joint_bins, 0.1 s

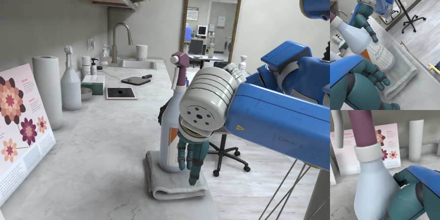R joints 55 16 -45 119 13 -97 114, 535 122 1080, 31 67 -67, 90 -43 0, 82, tips 15 -4 125, 20 92 126, 3 93 125. L joints 50 83 -38 96 124 -80 -60, 515 315 1053, -1 0 -100, -11 99 0, 38, tips 15 -20 124, 21 -74 125, 4 -74 125. Torso joints 606. Base. Camera 595 762 1349, -4 -94 -34, -100 1 8

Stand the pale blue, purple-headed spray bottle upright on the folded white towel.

126 128 126 128 126 130 128 179 128 128 128 128 128 128 128 128 128 128 128 128 128 128 128 128 101 128 128 128 128 128 128 128 128 128 128 128 128 128
